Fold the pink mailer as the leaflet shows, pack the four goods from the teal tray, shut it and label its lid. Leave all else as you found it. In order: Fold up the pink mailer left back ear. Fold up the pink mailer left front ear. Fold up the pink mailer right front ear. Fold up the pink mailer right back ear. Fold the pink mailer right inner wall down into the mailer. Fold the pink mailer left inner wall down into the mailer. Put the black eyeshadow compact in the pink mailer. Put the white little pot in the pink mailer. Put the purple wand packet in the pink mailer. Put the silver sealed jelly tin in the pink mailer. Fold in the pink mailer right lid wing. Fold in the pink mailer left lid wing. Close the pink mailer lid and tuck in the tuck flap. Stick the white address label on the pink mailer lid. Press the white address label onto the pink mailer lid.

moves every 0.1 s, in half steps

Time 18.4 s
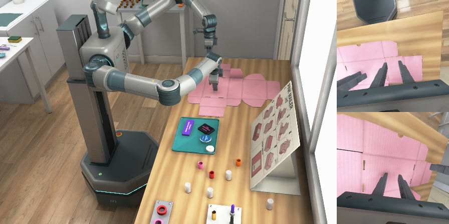C536 R544765670510588546517453587038e481707575 L536755713499600491519509598040e498667790

L420564532
L453568517
L480564505
L493552499
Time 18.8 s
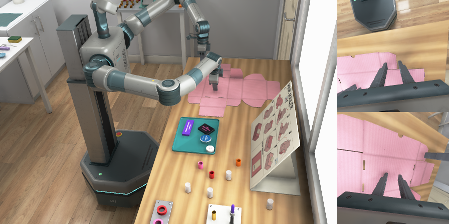C536 R544765670510588546517453587038e481707575 L528765716498600492519509598040e497670796

L498532496500502500500
hold
hold
L500502500
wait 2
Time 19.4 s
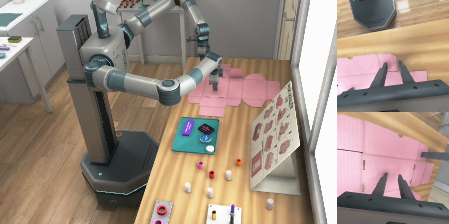C536 R544765670510588546517453587038e481707575 L528768716498600492520508598040e498672795

L498500483
L494500467
L494498465
L496494475
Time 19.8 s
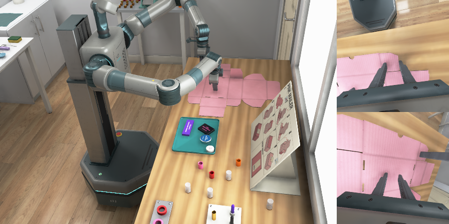C536 R544765670510589545517454587039e481707575 L528768714498600493519507598044e499672793

L497486477
L499476480e497488495
L498464479489502501500e492490506
L498456474483502502505
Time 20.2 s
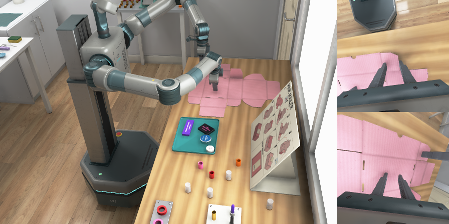C536 R544765670510589545517454587039e481707576 L527764713498600493519507598044e499670791

L497448463472502503500
L494444454464502505500
L490446431462502506500
L487458412465502506500
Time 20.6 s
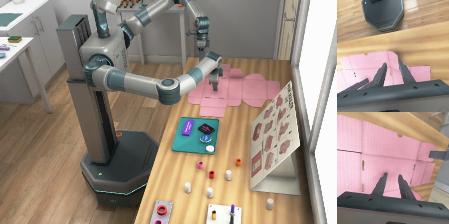C536 R544765670510589544517455587040e481707575 L526755708496598479519521596044e496670796

L483488396477502503500e522506464
L481522393489502501500e535502435
L485562409502502499500e542504416
L492592435510500497500e542512416
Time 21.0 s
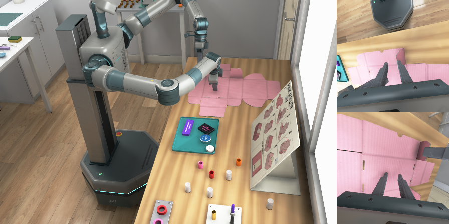C536 R543765670511588545517453587037e481707576 L523755692495597476519525595040e500668788

L498598470513500498500
L496560484510500497500
L496532496507500496500
L498510501
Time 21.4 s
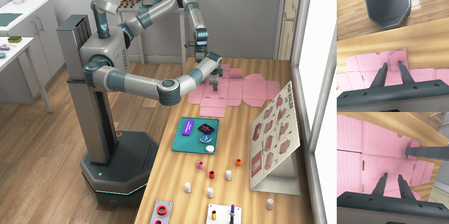C536 R544765670510589545517454587039e481707575 L523765689496598481519519596040e504670779

L502470508
R496524509 L504430516
R496498509 L513398520e472460525
R492470506499500503500 L523392515496500502500e474464524
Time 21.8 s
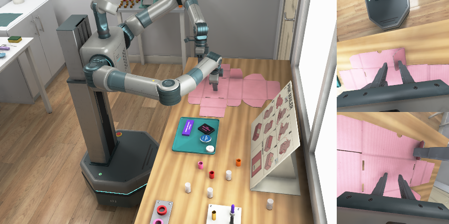C536 R544765670510589545517454587040e481707576 L524755691497598481519519596040e502667781

R477460489488500504500 L542422481484500504500e493496513
R460456469476500506500 L557460444470500506500e516536501
R445460449465500506500 L567492415460500509500e535570489
R437468438460502509500 L573512405455500509500e542586481
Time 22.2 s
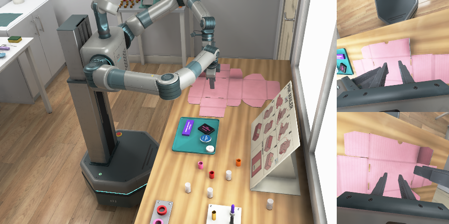C536 R538759666507594533519466592040e481699576 L533748683493594467519534592040e502669783

R429474426455502509500 L576538419465500506500
R420480417458500510500e486434494 L572562443475500504500
R414490409466500508500e469448466 L551578468
R408504403476500506500 L528582484
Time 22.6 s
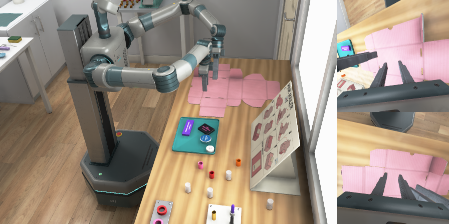C536 R526756653503599513520487597040e478688574 L543758674490589455518546587040e508681778

R408516399 L506578495
R413526403 L497568499
R436542431 L494548501
R463556463
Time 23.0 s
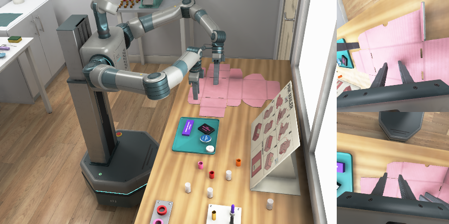C536 R513760639503600509520491597040e469688561 L544765674491588454518547587038e510687778

R487560487
R499552498
R500532500
hold
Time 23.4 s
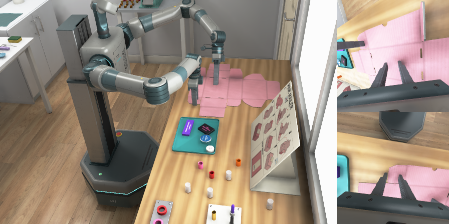C536 R512768638502600509520491597040e469693559 L544765674491589454518546587037e510687778

hold
hold
R504504512
R506504521500498500500
R506502524
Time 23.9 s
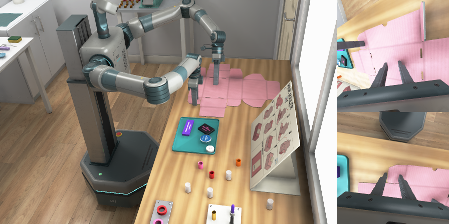C536 R513768639502600508521492598042e469693561 L544765674491589455518546587038e510687778

R506498521
R504488516
R504478516
R505464520510500497500e493484495
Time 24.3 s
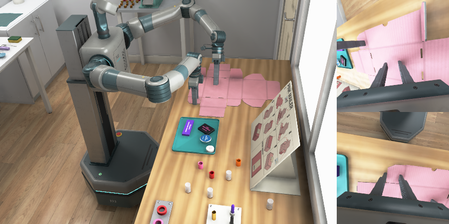C536 R513767640501600507520493598044e471693562 L544765674491589455518546587038e510687778

R507456523516500496506
R508448534526500494500
R511444544534498492500
R516444566536498491500
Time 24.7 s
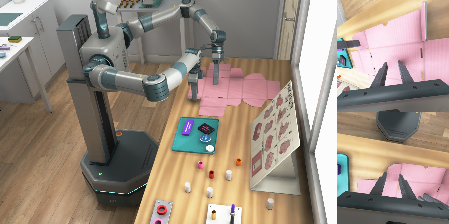C536 R513760642503599515520485597044e468690560 L544765674492589455518545587038e510687778

R519456587534498492500
R523484603
R523520607512498496500
R520562593500498500500e556522570
